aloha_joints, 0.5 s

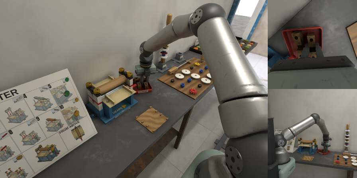R joints 42 59 25 76 -28 51 19, 596 -293 25, 0 0 -100, -50 -87 0, 20. Torso joints 514. Base. Camera 111 284 569, 55 -56 -62, -70 -72 2
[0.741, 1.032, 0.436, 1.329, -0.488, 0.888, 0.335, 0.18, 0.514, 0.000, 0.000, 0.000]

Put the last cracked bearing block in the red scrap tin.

[0.741, 1.033, 0.435, 1.328, -0.488, 0.888, 0.335, 0.27, 0.514, 0.000, 0.000, 0.000]
